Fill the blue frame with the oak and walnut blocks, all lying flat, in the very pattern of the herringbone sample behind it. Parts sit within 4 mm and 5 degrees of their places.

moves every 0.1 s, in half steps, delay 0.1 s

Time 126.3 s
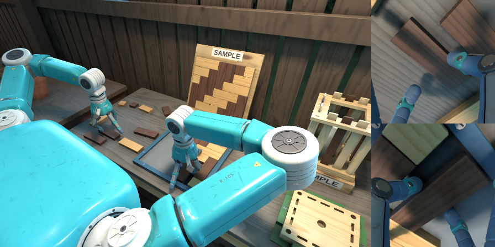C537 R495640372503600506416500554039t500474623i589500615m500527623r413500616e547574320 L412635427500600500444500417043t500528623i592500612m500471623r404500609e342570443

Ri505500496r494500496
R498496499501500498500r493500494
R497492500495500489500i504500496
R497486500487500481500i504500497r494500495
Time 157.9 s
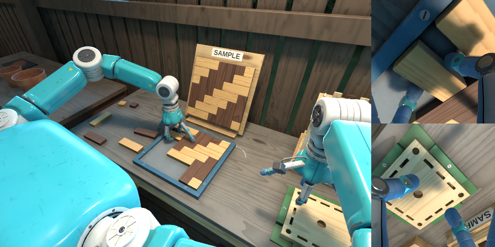C537 R565609326500600500553500585043t500472623i593500612m500528623r406500610e544568257 L485641417507600494555501584037t500526623i588500615m500475623r412500615e412568432

Li505500496r495500496
L500496500502500497500t500501500i506500495m500498500r494500495
L498490499511500491500i505500496r495500496
L495486496519500487500r496500497
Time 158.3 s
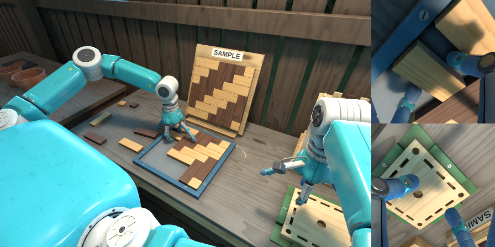C537 R565609326500600500553500585043t500472623i593500612m500528623r406500610e544568257 L485641417509600496555498584042t500528623i593500611m500472623r407500611e412568432

L497486498522500486500i502500498
L501488506521498488500
L510492517513498492500
L517496524
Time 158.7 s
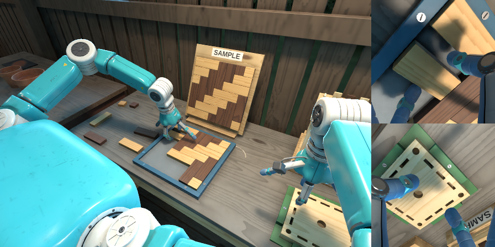C537 R565609326500600500553500585043t500472623i593500612m500528623r406500610e544568257 L485638418518598511553480582043t500528623i595500609m500472623r404500609e410561431

L515498521
L509498511
hold
hold
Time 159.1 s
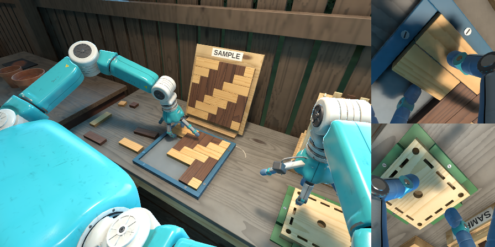C537 R565609326500600500553500585043t500472623i593500612m500528623r406500610e544568257 L488639422519598512553480582043t500528623i596500608m500471623r404500609e411563431

hold
L498484496495502506500
L495470496492504514500m500501500
L491468513493512513500
L484472536494524508500
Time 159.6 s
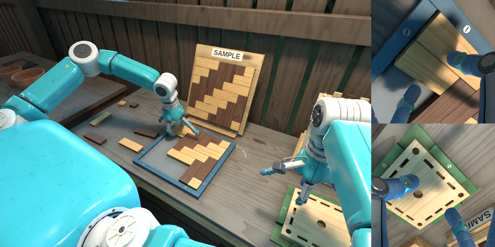C537 R565609326500600500553500585043t500472623i593500612m500528623r406500610e544568257 L487635422513599508557486581043t500528623i596500608m500472623r404500609e411563430

L476478561495528506500
L473482579496528505500
L471490585498530506500
L470494587498530506500
